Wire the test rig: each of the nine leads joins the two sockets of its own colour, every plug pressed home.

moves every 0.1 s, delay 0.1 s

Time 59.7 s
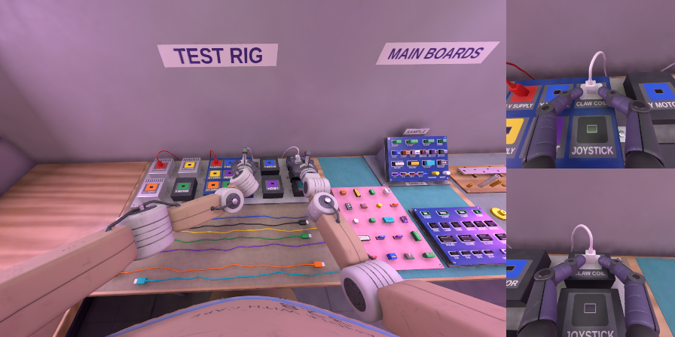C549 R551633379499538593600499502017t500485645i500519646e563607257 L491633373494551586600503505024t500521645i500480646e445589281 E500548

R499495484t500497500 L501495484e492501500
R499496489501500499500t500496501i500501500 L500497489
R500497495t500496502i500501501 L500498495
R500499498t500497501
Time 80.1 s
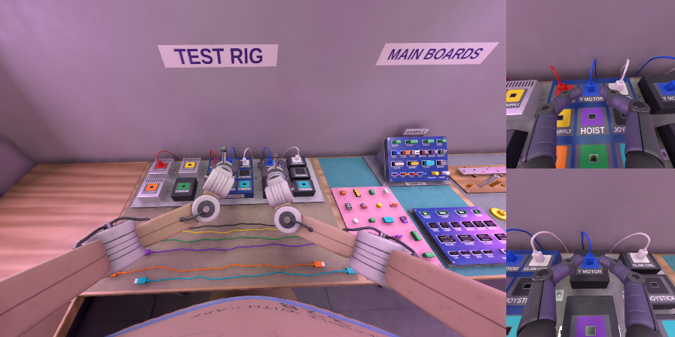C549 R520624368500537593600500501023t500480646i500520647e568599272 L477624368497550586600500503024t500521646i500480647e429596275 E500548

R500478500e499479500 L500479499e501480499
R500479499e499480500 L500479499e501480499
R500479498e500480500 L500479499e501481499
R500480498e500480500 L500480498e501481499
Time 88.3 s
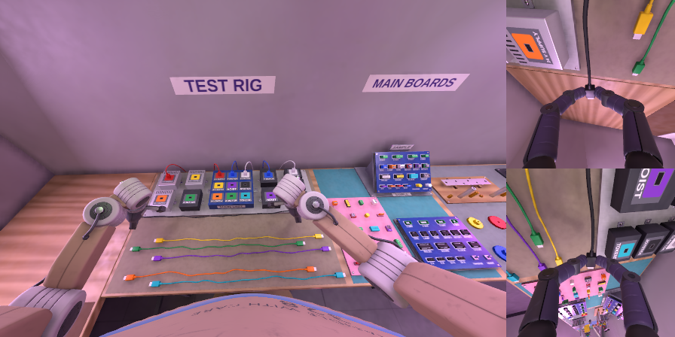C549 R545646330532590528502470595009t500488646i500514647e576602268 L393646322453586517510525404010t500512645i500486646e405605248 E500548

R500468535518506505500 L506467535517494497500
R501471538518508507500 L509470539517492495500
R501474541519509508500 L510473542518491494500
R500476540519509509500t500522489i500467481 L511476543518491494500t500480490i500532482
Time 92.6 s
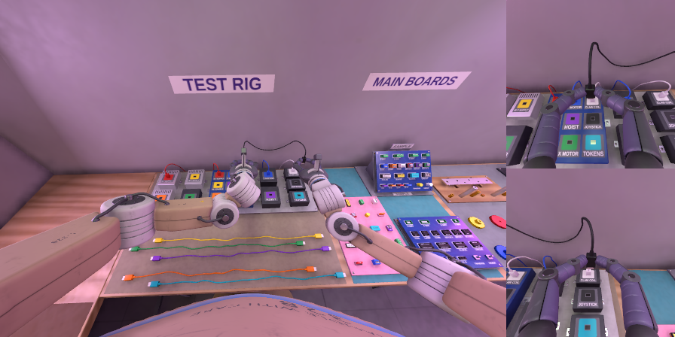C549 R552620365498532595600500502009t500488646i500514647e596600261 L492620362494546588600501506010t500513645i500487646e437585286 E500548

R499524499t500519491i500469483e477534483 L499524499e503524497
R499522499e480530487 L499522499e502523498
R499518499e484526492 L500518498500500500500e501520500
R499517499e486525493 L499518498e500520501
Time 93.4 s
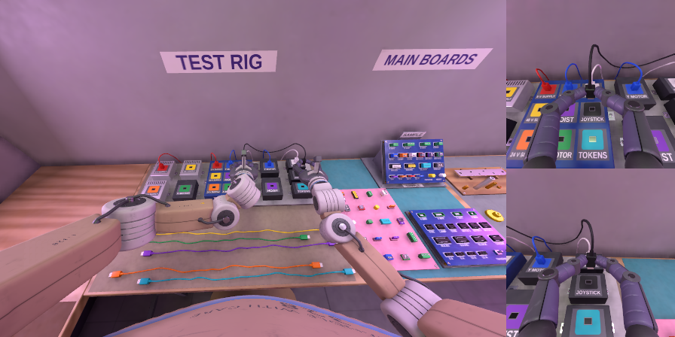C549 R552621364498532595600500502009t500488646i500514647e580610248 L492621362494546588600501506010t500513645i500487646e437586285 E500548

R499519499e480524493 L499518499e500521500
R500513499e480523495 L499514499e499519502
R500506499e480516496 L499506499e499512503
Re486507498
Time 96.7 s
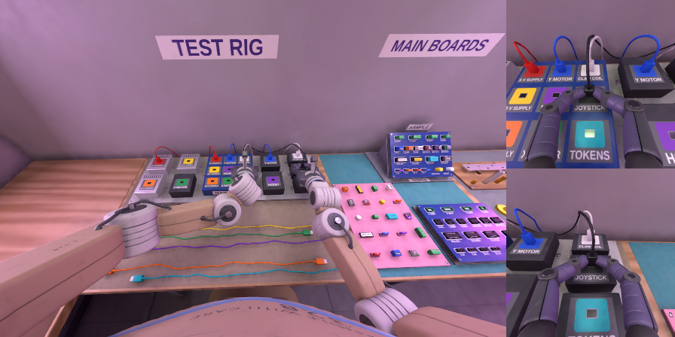C549 R551627366499542591600499501008t500489645i500514646e568611248 L493626363494555584600501507008t500511644i500486646e439589284 E500548

R501507497504500500500 L499506498505500501500
hold
hold
R501502499 L499503499
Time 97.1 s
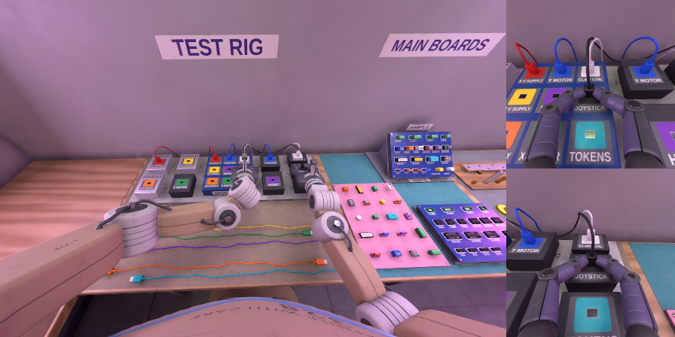C549 R551628365499537593600499501008t500489645i500514646e568611246 L493626362494549587600501507008t500511644i500486646e439589284 E500548

R501500499 L499500499
R501498499 L499497499
R500496499 L499496499
R500495499 L500496499
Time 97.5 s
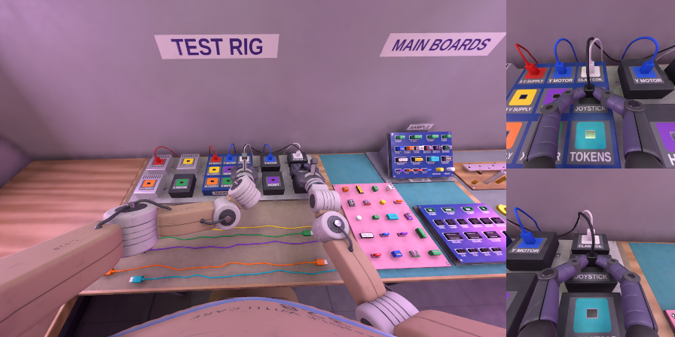C549 R551627364499538592600499501008t500489645i500514646e568611245 L493626362494550586600501506008t500511644i500486646e438588283 E500548

Lt500468479i500548463
Lt500473484i500542471
L499497498t500478489i500536479
Lt500483492i500529485
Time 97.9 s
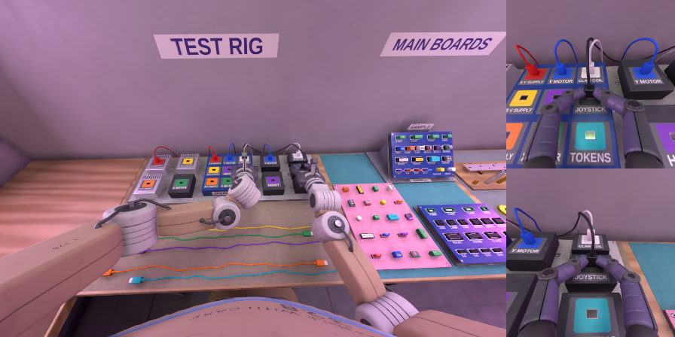C549 R551627364499538592600499501008t500489645i500514646e568611244 L493626361494550586600501507009t500511644i500486646e438588283 E500548

hold
hold
R500497498 L500497498
L500496498
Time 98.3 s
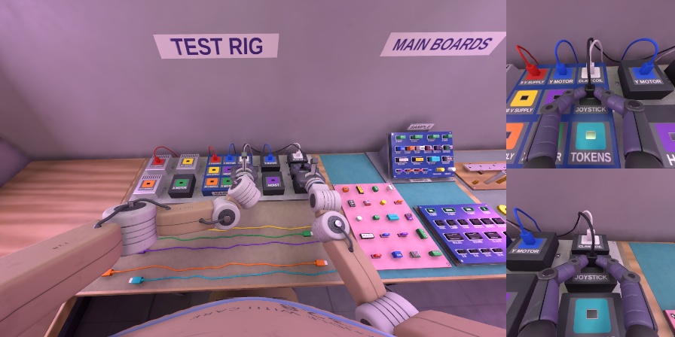C549 R551627364499538592600499501008t500489645i500514646e568611244 L492625361494550586600501506010t500512645i500486646e438588283 E500548

Lt500479490i500531483
Lt500482491i500528485
hold
Lt500481491
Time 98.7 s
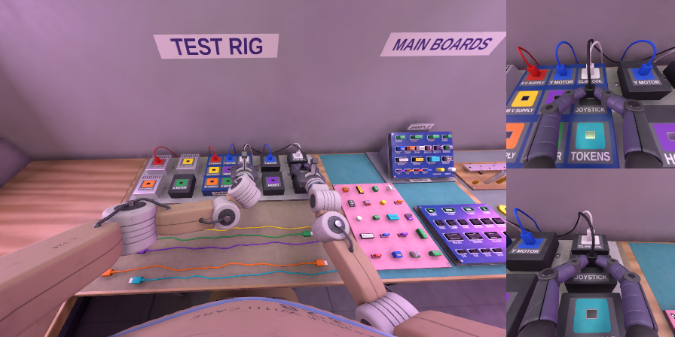C549 R551627364499538592600499501008t500489645i500514646e568611244 L493625361494550586600501506010t500512645i500486646e438588283 E500548

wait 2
R500499499 L499500499
R500500499 L499501499
R500501498 L499502499
R500502498 L499503499t500477488i500533481
R500503498 L499504499t500473485i500538476
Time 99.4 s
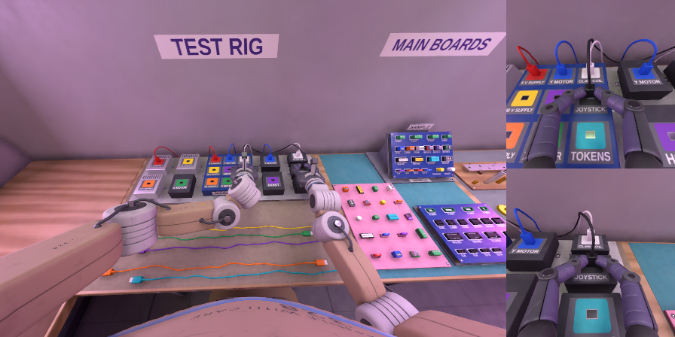C549 R551627364499538593600499501008t500489645i500514646e568611245 L493625361494550586600501506010t500512645i500486646e438588283 E500548

R500504499e504500502 L499505499t500470481i500543470
Lt500467478i500547465
L499504500t500465475i500550459
Lt500464473i500552455
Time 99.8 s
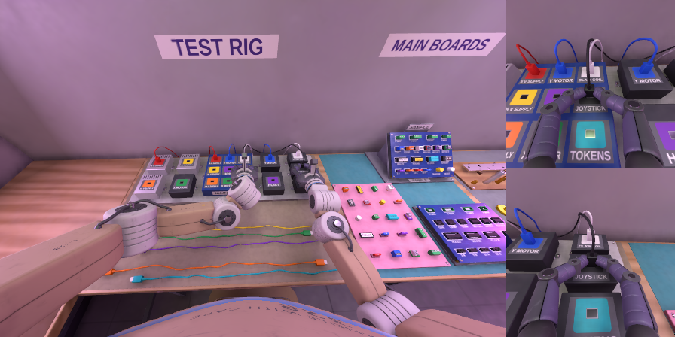C549 R551628365499537593600500501008t500489645i500514646e569611246 L493626362494550587600501506009t500511644i500486646e439588284 E500548

Lt500464474
R500504499
R500506500495500500500 L499504501494500500500
R500509500493500500500 L499505502490500500500
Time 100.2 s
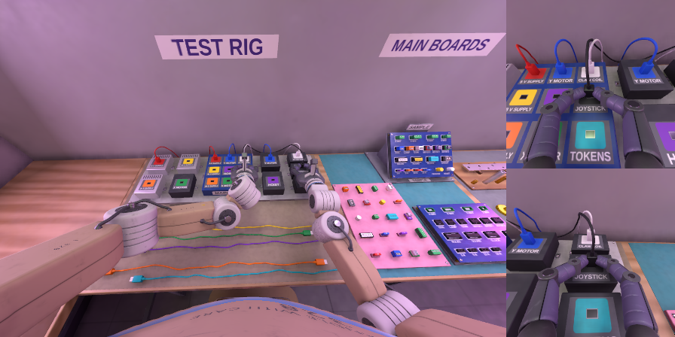C549 R551628365499538593600500501008t500489645i500514646e569611247 L493626362494551586600501506008t500510644i500486646e439589283 E500548

R501510499499500499500 L499506500497500500500
R501511498506500500500 L500507498507500501500e499497503
R501510498503500500500 L500508497512500501500
R501509499497500500500 L499509497511500501500
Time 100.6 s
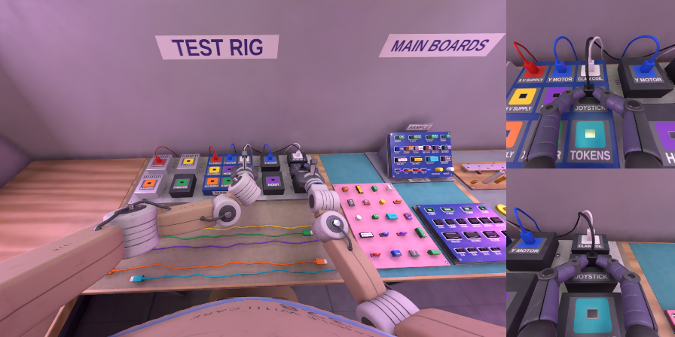C549 R551628366499535594600500501008t500489645i500514646e569611246 L493626363494551586600501507008t500510644i500486646e439589284 E500548

L499507499502500501500
L500506502491500500500
L499505504486500500500
L499505504487501500500
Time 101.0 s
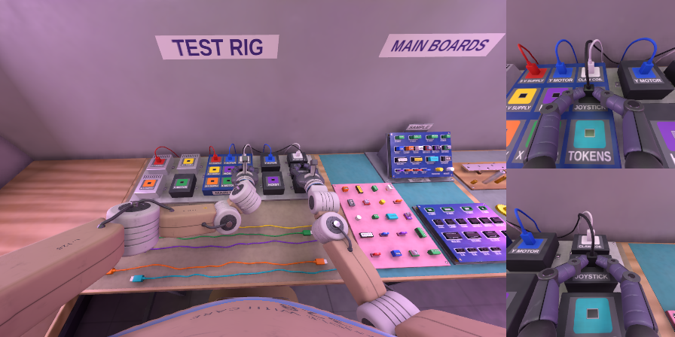C548 R551628366499535594600500501008t500489645i500514646e569611247 L493627363494550587600500507008t500510644i500486646e439589284 E500548

L499506501496501501500
L499508498506500501500
L499509497512500501500
L499509497511500501500e504498502
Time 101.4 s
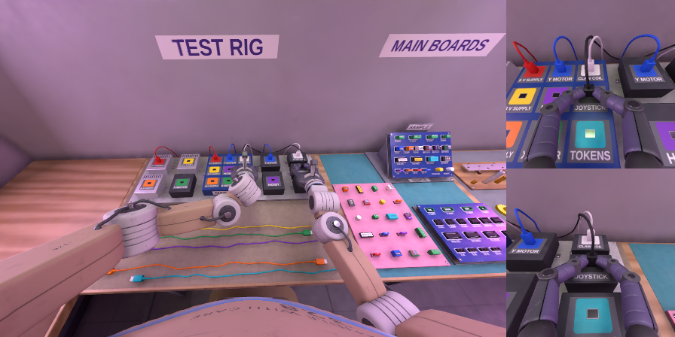C549 R551628365499535594600500501008t500489645i500514646e569611246 L493627362494551586600501507008t500510644i500486646e439589284 E500548

L500507499502500501500e501499501
L500505502491500500500
L499504503487501500500
L499504502488501500500
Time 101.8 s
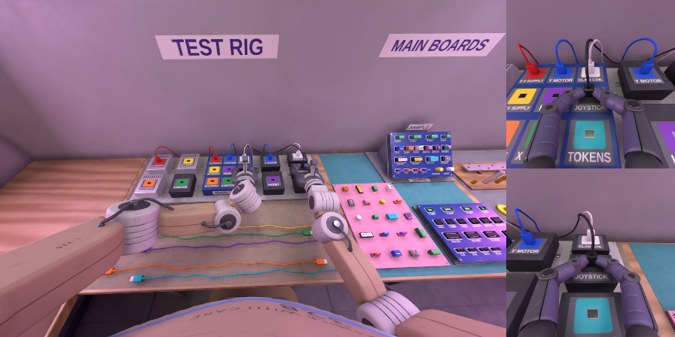C549 R551628365499535593600500501008t500489645i500514646e569611246 L493627363494549587600500507008t500510644i500486646e439588284 E500548

L499505500497500500500
L499506499505500501500
L499505499505500501500
hold
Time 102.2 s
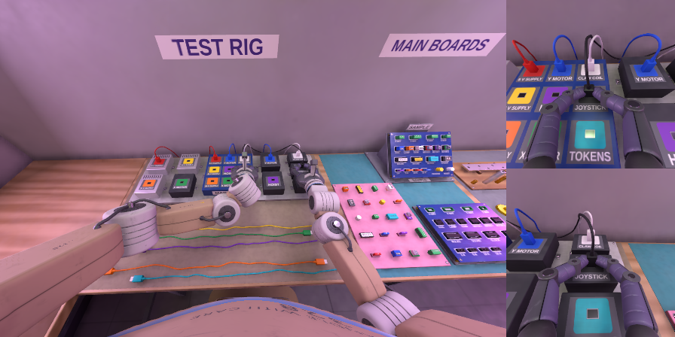C549 R551628365499536593600500501008t500489645i500514646e569611246 L493627363494551586600501507008t500511644i500486646e439588284 E500548

hold
R501509500493500499500 L500505500495500500500
R501510500489500499500 L499506501491501500500
R501511499495500500500 L499507500497501501500
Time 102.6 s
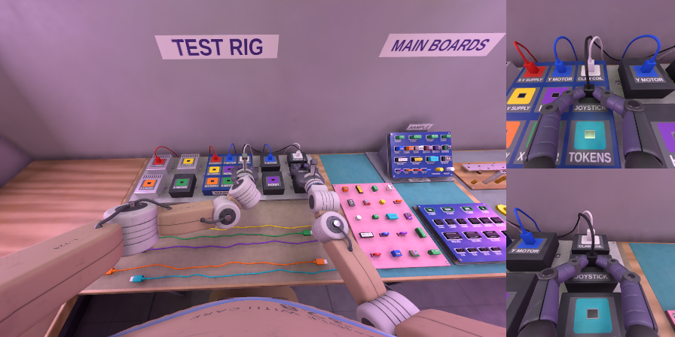C549 R551628366500540592600499501008t500489645i500514646e568611248 L493627363494553584600501507008t500510644i500486646e439589284 E500548

R501511498503500501500t500530482i500456469 L499507499505500501500t500472483i500544470
R501508498503500500500t500511495i500482493 L499504499505500501500t500490495i500518493
R502505499t500499500i500501500 L499501499t500501500i500499500
R502502499t500497500i500503500 L498499499t500503500i500497500
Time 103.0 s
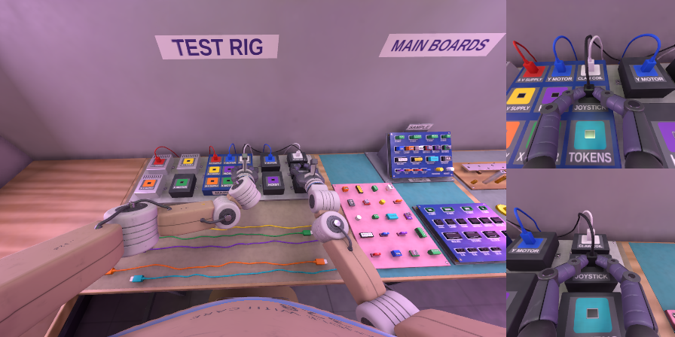C549 R551628365499537593600499501009t500489645i500514646e569611246 L493627363494550586600501507009t500511644i500486646e439588284 E500548

R502500498499500500500t500496500i500505500 L498498499t500503500i500496500
R501497495t500495500i500505500 L499497495
R500495490501500500500t500494500 L500496490
R499495485 L500494485501500499500
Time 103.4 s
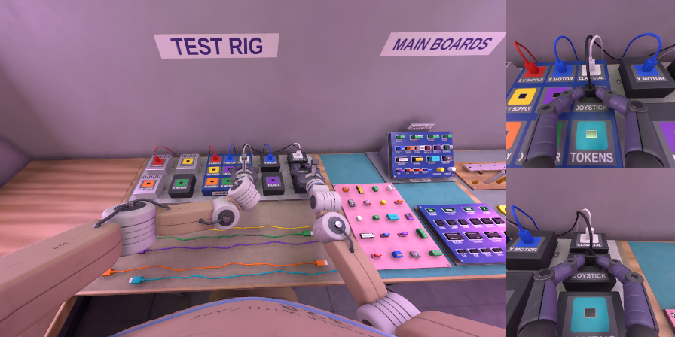C549 R552628364499538593600499501019t500483645i500519647e569611244 L492627361494550586600502506017t500516644i500482646e438588283 E500548

R499494482501500500500t500498501 L500494482t500501500i500499500e496493506
R499495484501500500500 L501496484t500503501
R499496489501500500500 L500496489500499500500t500504501
R500497494501500500500 L500498493t500504501
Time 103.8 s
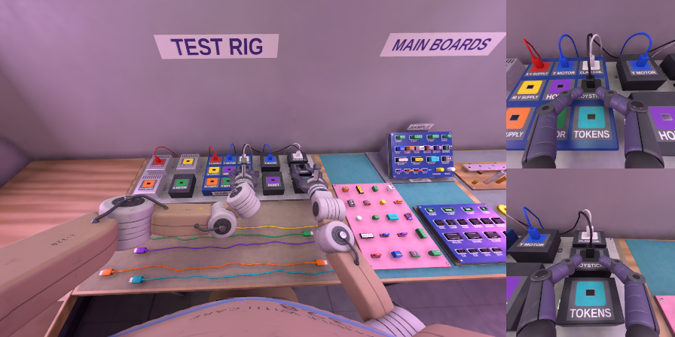C549 R552626357499536593600499501025t500479646i500521647e569612237 L493626354494550587600501506020t500517645i500481647e436585286 E500548

Lt500502501
L500499499t500501501
Lt500501501
hold
hold
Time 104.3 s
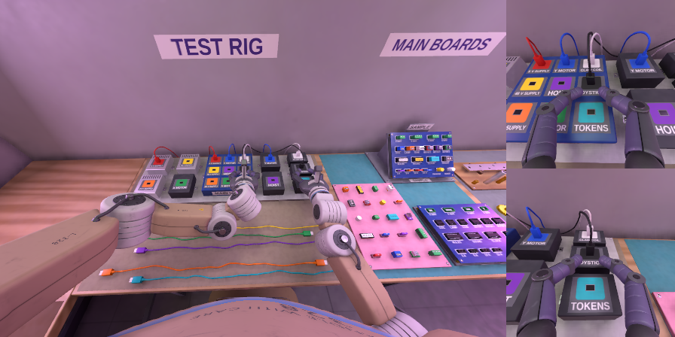C549 R552626356499536593600499501025t500479646i500521647e570612237 L493625353494550586600501507024t500521646i500481647e436585286 E500548

hold
hold
L500499499
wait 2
L500498499
R499495499e502496503 L500494499e500497500
R500488499e502489503 L499487499e499490499
R500480499e501482502 L499480498e499483498
R499475499e500479502 L500475498e500480499
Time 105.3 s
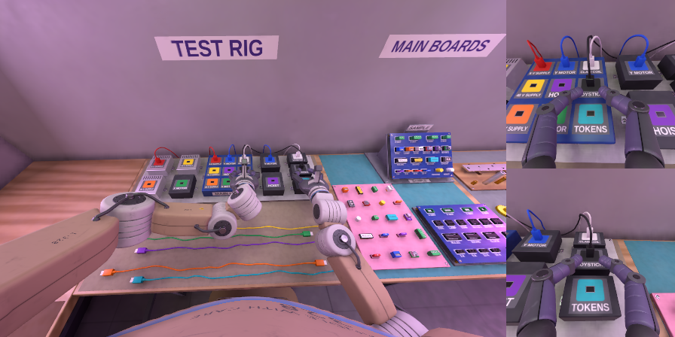C549 R552625356499536593600499501025t500479646i500521647e570611237 L493625354493550587600501507024t500521646i500481647e436583286 E500548

R499473499e499479503 L500473498e499479500
R499475499e499479502 L500475499e500480499
R500479499e500479501 L499479499e500482498
R500479499e500480501 L499480499e500482498
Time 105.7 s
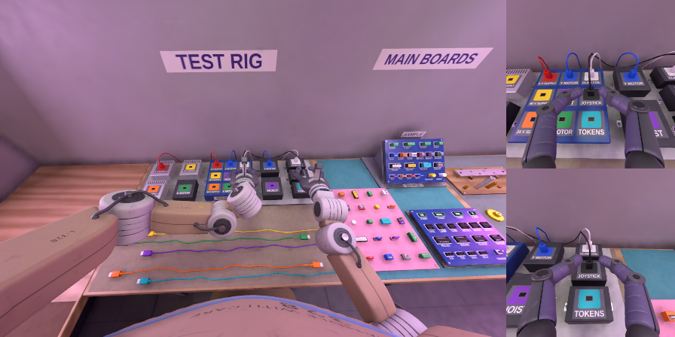C549 R552624357499536593600499501025t500479646i500521647e570612238 L493623354494550587600501507024t500521646i500481647e436584287 E500548

R500478499e500479502 L499479499e500481498
R499479499e500479502 L499479498e500482498
R499480499e500480501 L500479498e500482498
R499479499e500480501 L500479498e500482498
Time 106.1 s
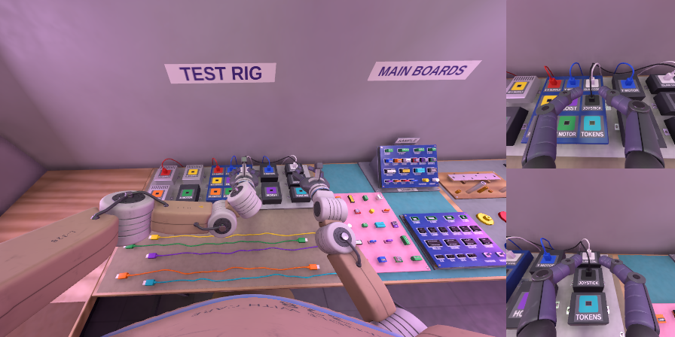C549 R552624357499536593600499501025t500479646i500521647e570611238 L493624354494550586600501507024t500521646i500481647e436583287 E500548

R500482499e500480501 L500482499e500483497
R500488499e500482501 L500488499e501487496
hold
Ri500499500 L499498498
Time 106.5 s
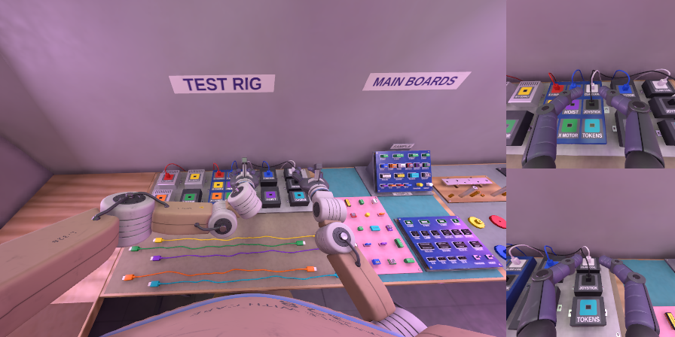C549 R552625357499536593600499501025t500479646i500521647e570612238 L493625355494550586600501507024t500521646i500481647e436585287 E500548

hold
hold
hold
R504496493498499497500 L495498498498501501500
